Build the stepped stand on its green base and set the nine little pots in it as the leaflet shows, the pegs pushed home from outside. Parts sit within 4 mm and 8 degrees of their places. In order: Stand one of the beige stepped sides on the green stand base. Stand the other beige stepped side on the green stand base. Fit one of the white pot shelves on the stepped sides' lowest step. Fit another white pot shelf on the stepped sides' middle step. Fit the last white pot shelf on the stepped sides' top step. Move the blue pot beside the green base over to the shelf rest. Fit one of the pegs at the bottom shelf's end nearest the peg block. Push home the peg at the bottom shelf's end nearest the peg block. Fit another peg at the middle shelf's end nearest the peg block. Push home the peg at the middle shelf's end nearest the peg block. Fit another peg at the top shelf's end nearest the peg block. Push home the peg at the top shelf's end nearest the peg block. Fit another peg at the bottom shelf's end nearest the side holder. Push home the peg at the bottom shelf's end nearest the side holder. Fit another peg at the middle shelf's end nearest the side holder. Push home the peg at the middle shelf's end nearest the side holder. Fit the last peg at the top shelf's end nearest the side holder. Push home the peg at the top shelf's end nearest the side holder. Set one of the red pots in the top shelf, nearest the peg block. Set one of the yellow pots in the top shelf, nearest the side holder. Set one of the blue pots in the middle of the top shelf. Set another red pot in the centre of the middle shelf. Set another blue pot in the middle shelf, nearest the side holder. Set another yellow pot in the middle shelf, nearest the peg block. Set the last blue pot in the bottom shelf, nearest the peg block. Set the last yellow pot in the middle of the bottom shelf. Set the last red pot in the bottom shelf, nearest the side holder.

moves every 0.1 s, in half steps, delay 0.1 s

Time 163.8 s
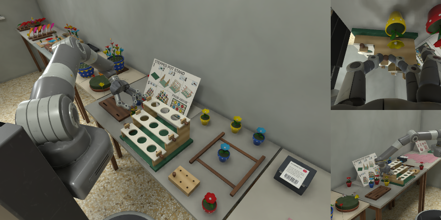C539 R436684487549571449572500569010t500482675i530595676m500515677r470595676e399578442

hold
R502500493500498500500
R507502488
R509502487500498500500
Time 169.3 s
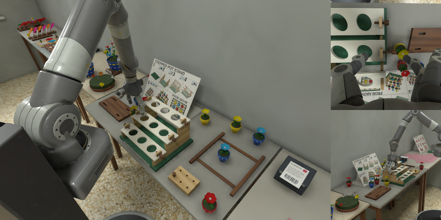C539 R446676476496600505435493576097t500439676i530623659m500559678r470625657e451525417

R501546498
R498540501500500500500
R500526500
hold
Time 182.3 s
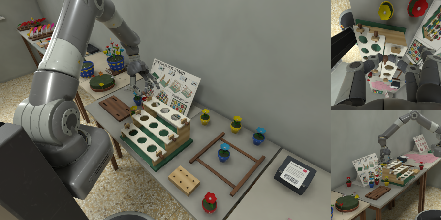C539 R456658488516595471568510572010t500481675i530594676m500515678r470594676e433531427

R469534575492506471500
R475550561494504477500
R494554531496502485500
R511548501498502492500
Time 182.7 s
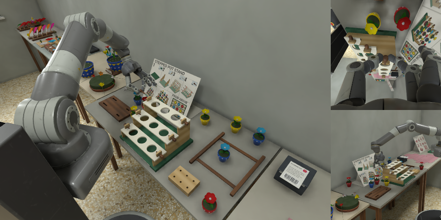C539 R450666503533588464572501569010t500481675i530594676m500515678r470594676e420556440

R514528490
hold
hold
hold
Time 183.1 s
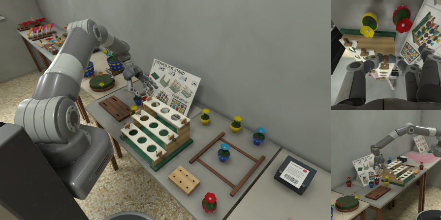C539 R452671502534587464573500568010t500481675i530594676m500515678r470594676e419563442

hold
hold
hold
R507502494498500499500
R513502488
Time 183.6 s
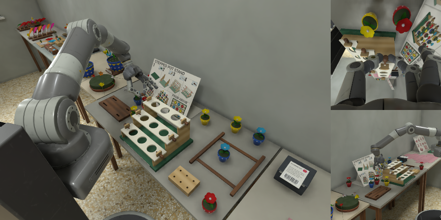C539 R452671502534587464573500568010t500481675i530594676m500515678r470594676e419562441

R513502486
R511502489
R506506492
R503508497499500498500
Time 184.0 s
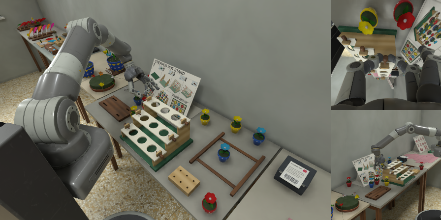C539 R455672499535586463573500568010t500481675i530594676m500515678r470594676e420561441

R505506496
R507502494
R508498492
R507498490
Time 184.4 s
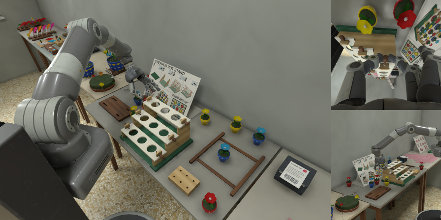C539 R456673498535586463573500569010t500481675i530594676m500515678r470594676e420561441

R505498495
hold
hold
hold
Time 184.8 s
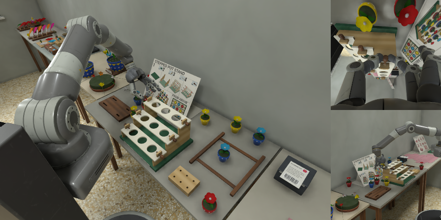C539 R457673497535586463573500568010t500481675i530594676m500515678r470594676e420560441

hold
Rt500506498m500489496
Rt500499500m500499500
Rt500498500m500501500
Rt500497500m500503500
Rt500497500m500503500
Rt500492500i500509496m500509500r500509496
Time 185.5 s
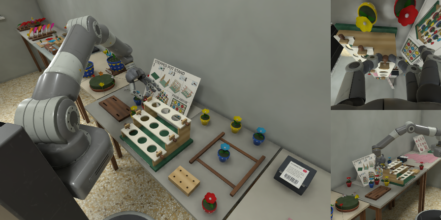C539 R457673497535586463573500568015t500479676i530594676m500517678r470594676e420560441

Rt500484500i500517491m500517500r500517491
Rt500477500i500517491m500523499r500517491
Rt500473500i500516489m500527500r500516489
Rt500471500i500515489m500528500r500514489
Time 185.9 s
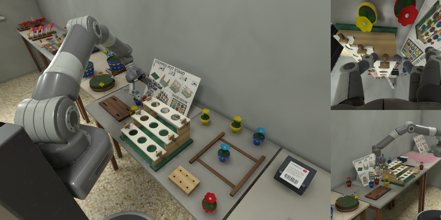C539 R457673497535586463573500568050t500462676i530610668m500536678r470610668e420560441

Rt500480500i500512491r500512491
hold
Ri500502498r500504497
Ri500502498
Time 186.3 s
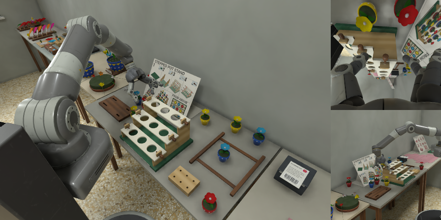C539 R457673497535586463573500568096t500440676i530623659m500559678r470624658e420560441

R493492506
R483476519
R479468522504506499500
R487476514508514500500
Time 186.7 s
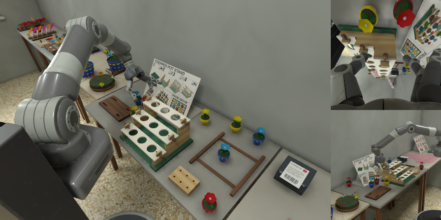C539 R454669500535586463573499568097t500439676i530622659m500559678r470625657e419560441

R497484503512520499500i500503497
R503490497516524498500
R506492492520530497500
R511494487524538497500
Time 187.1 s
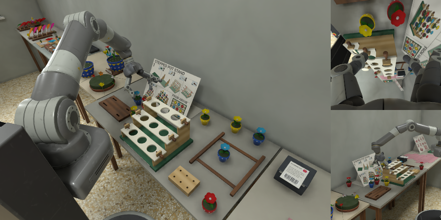C539 R453666500531589467583492554098t500439676i530622659m500560678r470625657e420556440

R515494486526544497500
R515494486527548499500
R511494487525548499500
R513492486523548502500
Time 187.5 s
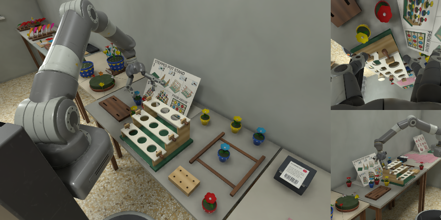C539 R456665498523594476596482520098t500439676i530622659m500560678r470625657e422545436

R514494484523548502500
R514494484521550502500i500504496e522460475
R512494484520550505500e523464477
R513494486521550507500
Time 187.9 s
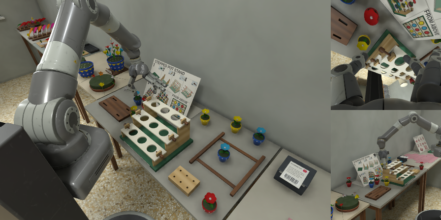C539 R459664494514598485596484479098t500438676i530622659m500560678r470625657e426536431

R513494486519550507500
R513494486517550508500
R513498486515548510500
R513500486513544511500
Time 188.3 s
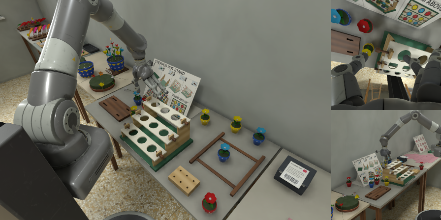C539 R461663492504600496581494442098t500438676i530622659m500560678r470625657e429530426

R509512489508532508500
R505534495503516503500
R499548498501506502500
R500542500
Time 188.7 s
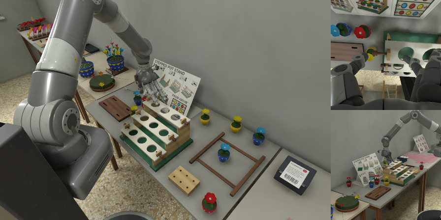C539 R463668490499600501568501426098t500438676i530622659m500560678r470625657e433529425

R500526500
R500510500
hold
hold
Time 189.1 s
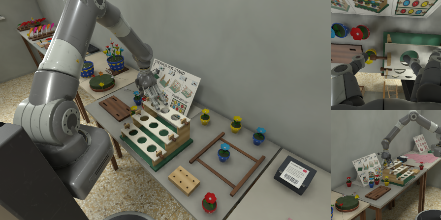C539 R463673490499600501568502426098t500438676i530622659m500560678r470625657e434533428

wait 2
R501500498t500508500i500503498m500492500
R503500495t500512500m500489500
R505500495m500489500
R505500495t500496500m500488500
